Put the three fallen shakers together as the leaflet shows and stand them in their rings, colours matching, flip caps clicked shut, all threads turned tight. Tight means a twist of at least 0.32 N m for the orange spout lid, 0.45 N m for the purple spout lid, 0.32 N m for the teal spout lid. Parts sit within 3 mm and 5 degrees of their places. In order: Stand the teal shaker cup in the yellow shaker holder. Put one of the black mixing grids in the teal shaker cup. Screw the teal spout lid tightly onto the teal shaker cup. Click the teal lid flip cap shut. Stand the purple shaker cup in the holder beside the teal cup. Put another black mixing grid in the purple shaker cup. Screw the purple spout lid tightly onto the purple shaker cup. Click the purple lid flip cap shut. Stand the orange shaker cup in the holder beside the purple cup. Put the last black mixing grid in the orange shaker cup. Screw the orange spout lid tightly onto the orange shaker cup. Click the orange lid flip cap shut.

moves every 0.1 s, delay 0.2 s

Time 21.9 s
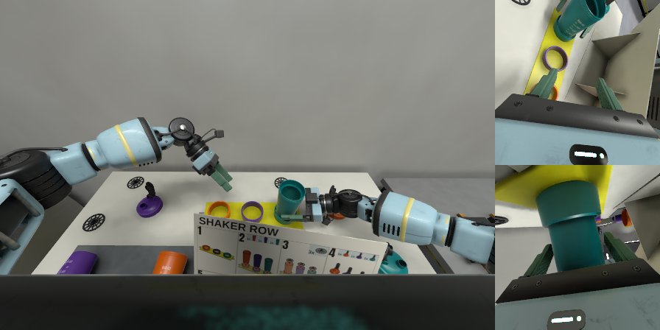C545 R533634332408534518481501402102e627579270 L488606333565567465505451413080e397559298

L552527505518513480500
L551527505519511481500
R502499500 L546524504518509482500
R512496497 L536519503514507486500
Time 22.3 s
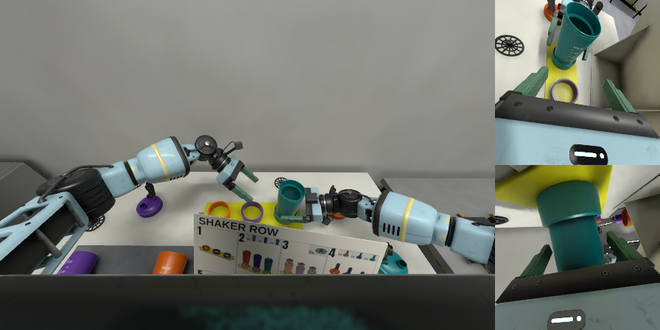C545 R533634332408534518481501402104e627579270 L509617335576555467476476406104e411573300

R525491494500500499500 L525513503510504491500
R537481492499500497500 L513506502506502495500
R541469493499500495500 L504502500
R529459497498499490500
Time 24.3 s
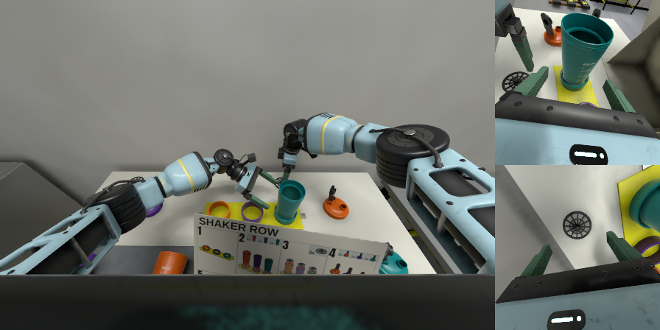C545 R542636373498600500482500402104e578552309 L523624336583547469465500406104e426584299

R500501500
hold
R500504499500500500460
R500512499499500501460
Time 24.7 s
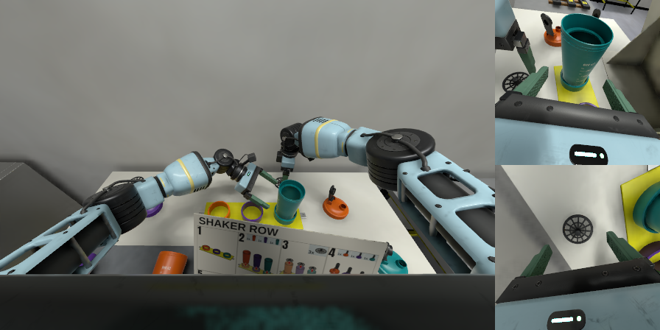C545 R542639373500600501482501402104e575555309 L523624337583547469465500406104e426584299

R501520499499500501460
R500526499500500500460
R500525500500500500473
R500522499
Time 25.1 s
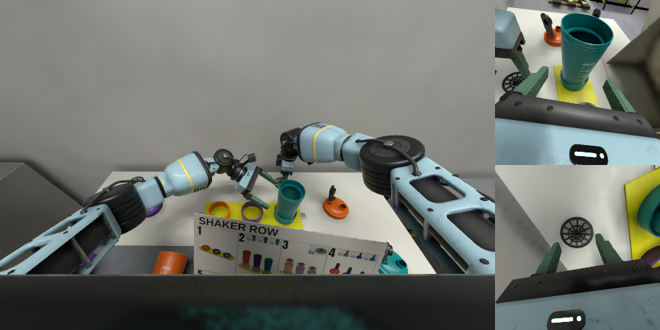C545 R542645372499600500482499402058e573558309 L523624336583547469465500406104e426584299

R501515500
R500507500
hold
R500502500
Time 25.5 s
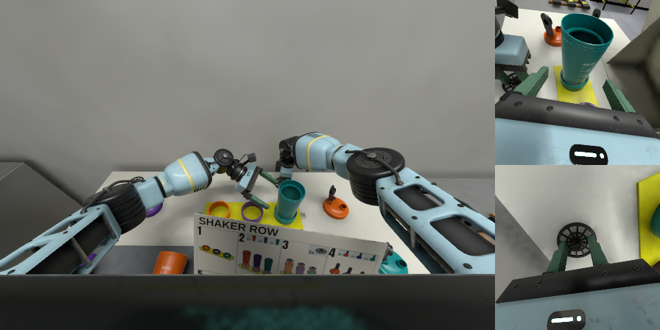C545 R542653372499600499482499402038e569565308 L523624337583547469465500406104e426584299

hold
hold
R500502500500500500462
hold
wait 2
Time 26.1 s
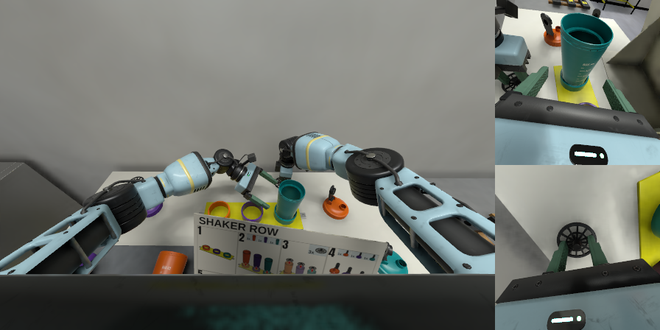C545 R542653372500600500482500402030e568565308 L523624337583547469465500406104e426584299

hold
hold
R500498500
R500487500500499500500 L500500501
R500471501500495500500
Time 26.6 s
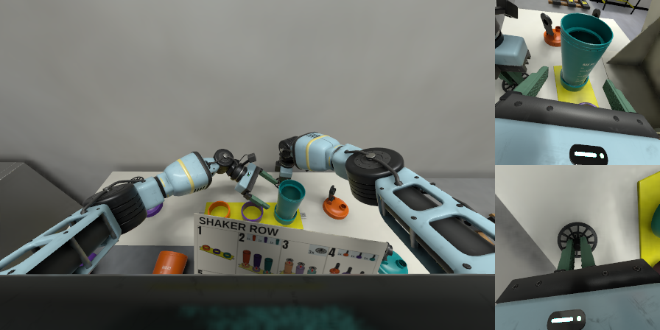C545 R542653372500600500482500402012e568565308 L523624337583547469465500406104e426584299

R499454501500485500500
R498444499500474500500
R496438497500464500500
R495440491499457500500e517459498
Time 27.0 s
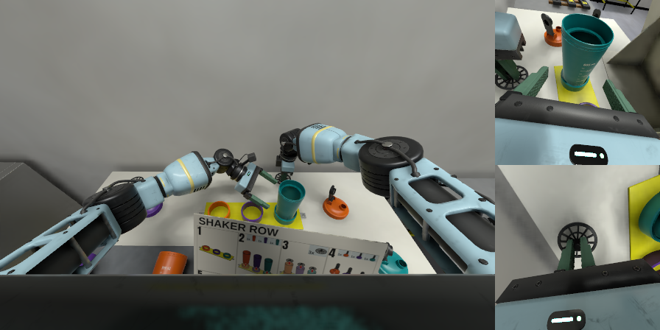C545 R542642372500600500493500400012e574557309 L523624337583547469465500406104e426584299

R495447477499454500500
R495455463499454500500
R495464452500455500500 L500500500500500501500
R495472445500455500500
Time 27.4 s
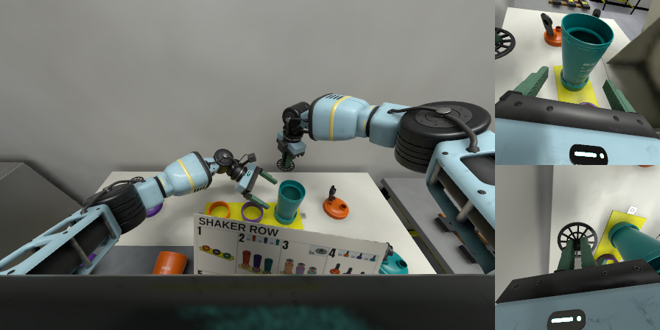C545 R540616367500600500551500414012e583539308 L523624336583547469465500406104e426584299

R497481442499457499500
R498488444498461499500
R499494456499470500500
R499498470499479500500
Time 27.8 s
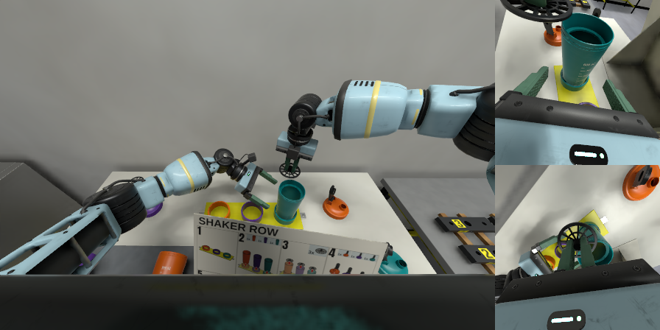C545 R538603345501600501593500464012e598528301 L523624337583547469465500406104e426584299

R499500485499489500500
hold
R500500500
hold
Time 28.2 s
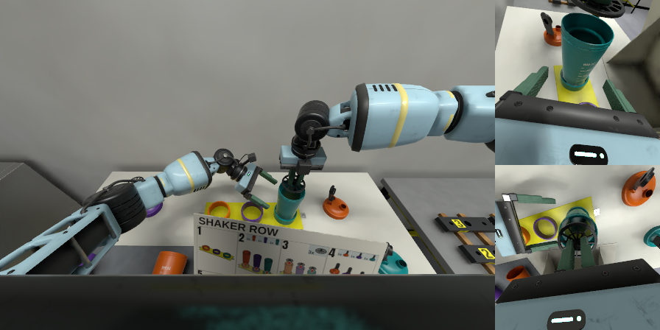C545 R538601331501600500600499497012e603527298 L523624337583547469465500406104e426584299

R500503499
R501510500e499502501
R502519500e498506502
R501525500
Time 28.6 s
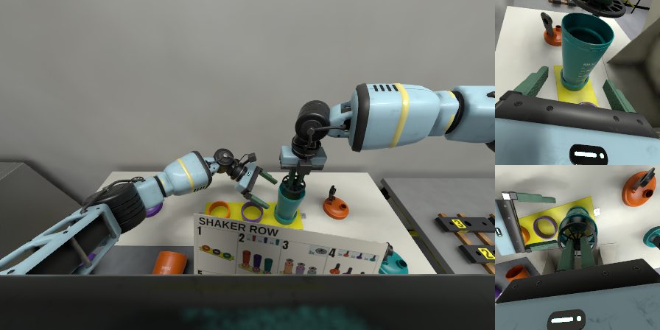C545 R538602331501600500600499497012e604527298 L523624337583547469465500406104e426584299

R500527500 L500500500
R500523500
R500514500
R500506500
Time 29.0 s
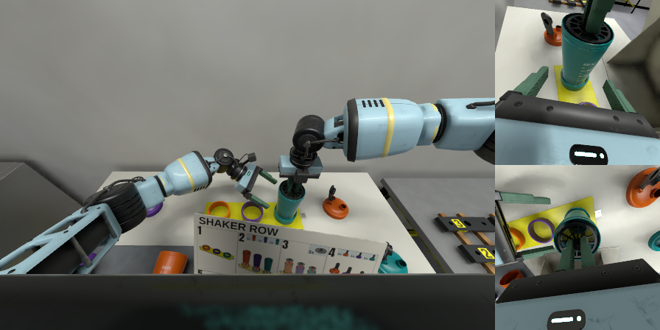C545 R538612331501600500600499497012e603531300 L523625337583547469465500406104e426584299

hold
hold
hold
R500500500
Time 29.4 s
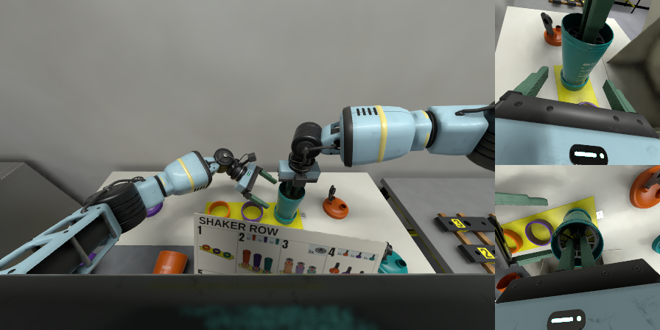C545 R538615331500600500600500497012e602533300 L523624337583547469465500406104e426584299

hold
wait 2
R500500500500500500524
hold
hold
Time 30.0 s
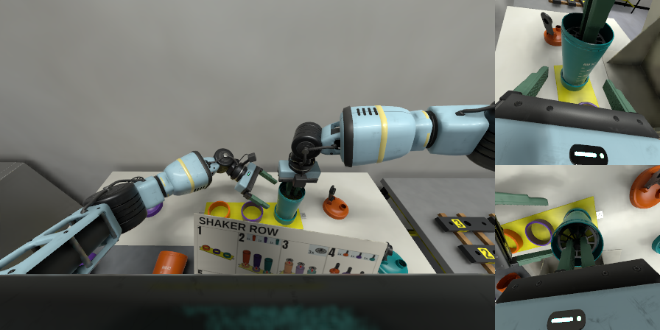C545 R538615331501600500600499497012e602533300 L523624337583547469465500406104e426584299

hold
R500499500
R500492500
R500483500
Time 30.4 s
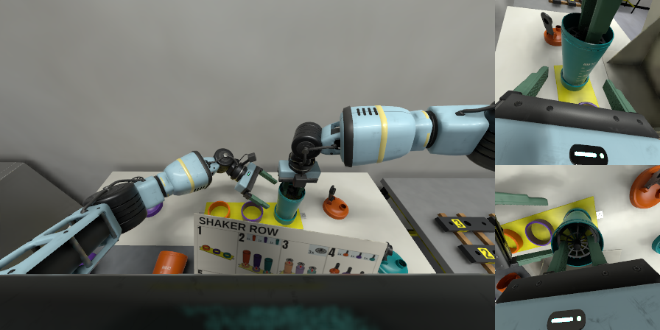C545 R538615331500600500600500497036e602533300 L523624337583547469465500406104e426584299

R500477500
R500478500
R501486500499500500500
R500495500
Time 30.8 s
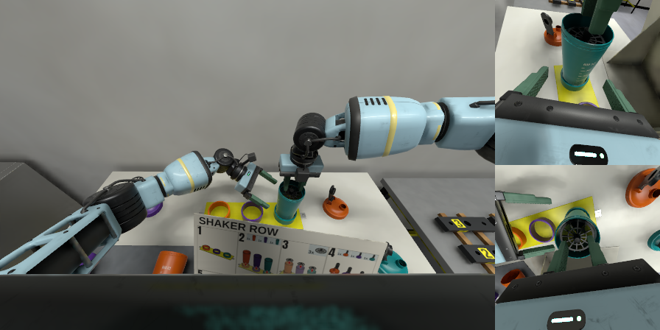C545 R538607331500600500600500497036e603530299 L523624337583547469465500406104e426584299

hold
hold
R511502495500496500540
R524504488500491500540 L500500500500499499500
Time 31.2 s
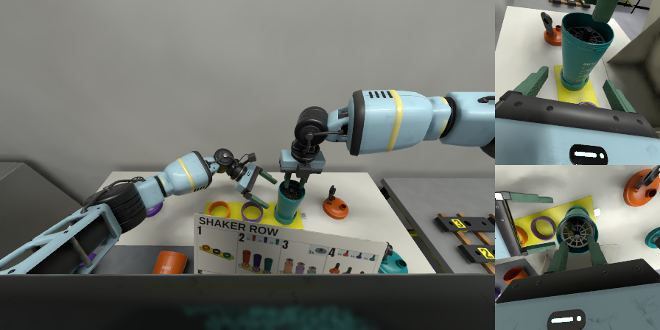C545 R538605331500600499600500497036e604528299 L523625337583547469465500406104e426584299

R538507479500485500540
R548509473500481500540e543504468
R554510470500479500535e547506460
R555511470500478500500e546510454
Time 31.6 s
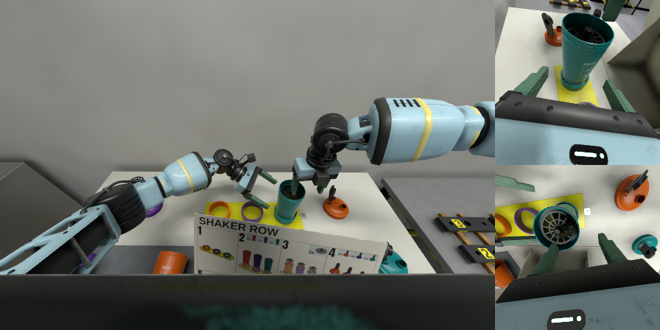C545 R550607325501600499599500514082e613530293 L523625337583547470466500406104e425584299

R555514470500477500500e543514449
R555514470500477500500e539515445
R554517470499478500500
R553520470499478500500
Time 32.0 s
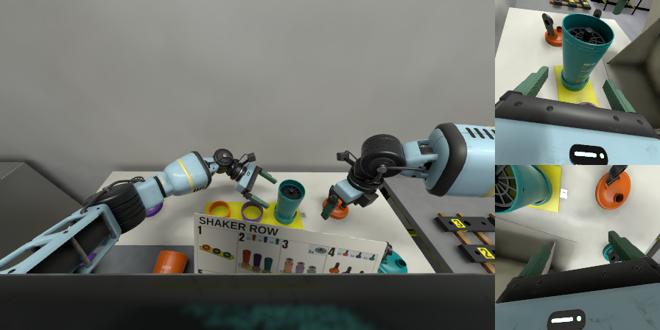C545 R574612312500600501589500545110e632534274 L523624337583547470466500406104e425584299

R553520471500477500500
R553523470500477500500
R551523471500478499500
R547521474500480499500
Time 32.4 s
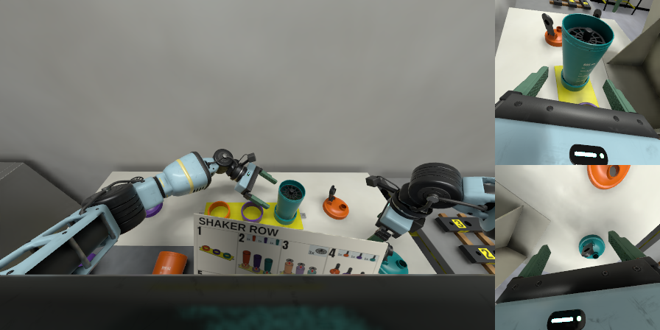C545 R597621299499600500569501572110e645543247 L523624337583547470466500406104e425584299

R537517479500484500500
R525512486500489500500
R513506493500494499500
hold
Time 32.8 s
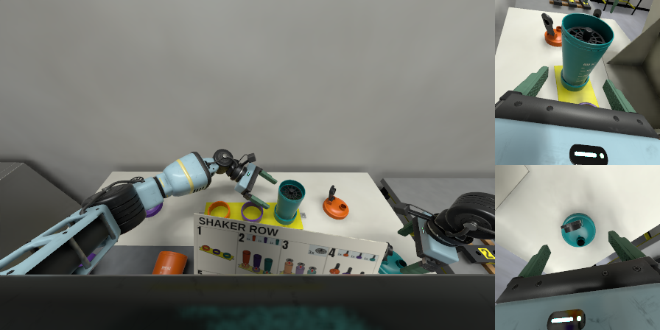C545 R614629289499600500547500588110e647550224 L523624337583547470466500406104e425584299

R500500500
R500500500
R500502500
R499514500500499500500e502495510
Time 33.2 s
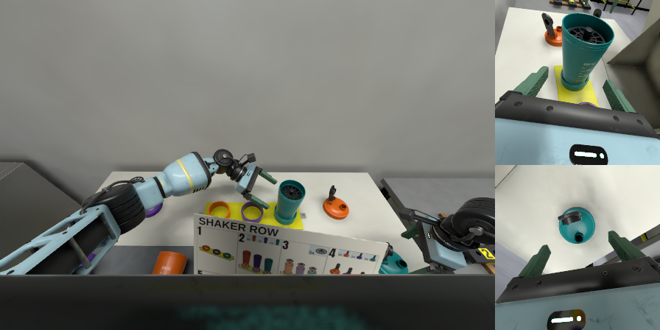C545 R617630287500600500544500590110e647551221 L523624337583547470466500406104e425584298

R498529501499497500500e502493519
R499541501e501496526 L500500500
R499547500500498500500
R499538500
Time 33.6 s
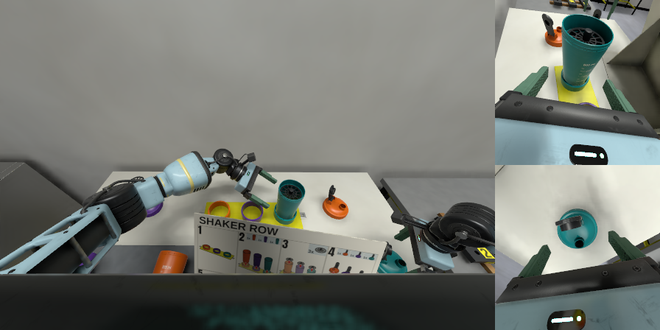C545 R616639288500600499542501591110e648549226 L523625337583547470466500406104e426584299

R499525500
R500512500
hold
hold
